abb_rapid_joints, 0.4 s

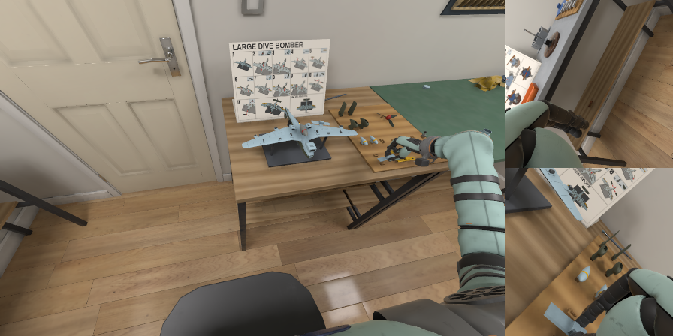R joints 9 51 30 87 84 -82 3, 460 -583 873, 11 -1 -99, 99 1 11, 0, tips 12 28 104, 14 46 106, 6 36 57. L joints -67 67 50 138 80 -109 129, 147 555 903, -21 -1 -98, -15 -99 4, 81, tips 13 10 103, 18 -89 104, 3 -90 105. Torso joints 223. Base. Camera 147 -15 1338, 59 -13 -80, -18 -98 3
T_ROB_R: MoveAbsJ [8.6,51.4,29.9,86.8,84.2,-82.3,3.2], vmax, fine, tool0;
T_ROB_R: g_MoveTo 0.2;
T_ROB_R: Set_thumb [12.5,28.5,104.2];
T_ROB_R: Set_index [14.5,46.1,105.5];
T_ROB_R: Set_middle [5.5,36.4,57.2];
T_ROB_L: MoveAbsJ [-66.6,66.9,50.1,138.0,80.4,-108.8,129.4], vmax, fine, tool0;
T_ROB_L: g_MoveTo 80.6;
T_ROB_L: Set_thumb [12.7,10.3,103.3];
T_ROB_L: Set_index [17.8,-89.1,104.3];
T_ROB_L: Set_middle [3.4,-89.5,105.2];
Set_torso [223.2];
Set_base [0.0,0.0,0.0];

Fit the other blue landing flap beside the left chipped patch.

T_ROB_R: MoveAbsJ [8.7,52.7,29.4,88.7,84.9,-83.6,6.3], vmax, fine, tool0;
T_ROB_R: g_MoveTo 0.4;
T_ROB_R: Set_thumb [13.6,37.9,101.1];
T_ROB_R: Set_index [15.7,35.7,101.6];
T_ROB_R: Set_middle [5.5,36.4,54.7];
Set_base [0.0,0.1,0.0];
